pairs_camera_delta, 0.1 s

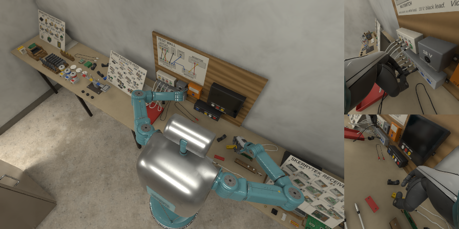R 418 216 1331, -26 51 82, 3 -84 54, 10, tips 18 29 106, 18 65 108, 6 43 74. L 19 -147 1584, 24 25 94, 78 53 -34, 0, tips 18 -35 106, 19 -55 108, 6 -45 63. Base. Camera 1418, 1 -54 -84

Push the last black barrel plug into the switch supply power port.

R: position x=+0 y=+0 z=+0 grip=-1 thumb thumb_x=+0 thumb_y=+0 thumb_z=+0 index index_x=+0 index_y=+0 index_z=+0 middle middle_x=+0 middle_y=+0 middle_z=+0 | L: position x=+14 y=-16 z=+10 rotation rx=+0.5 ry=-2.5 rz=-4.0 grip=+1 thumb thumb_x=+2 thumb_y=-17 thumb_z=-11 index index_x=+4 index_y=+17 index_z=-11 middle middle_x=+0 middle_y=+0 middle_z=+0
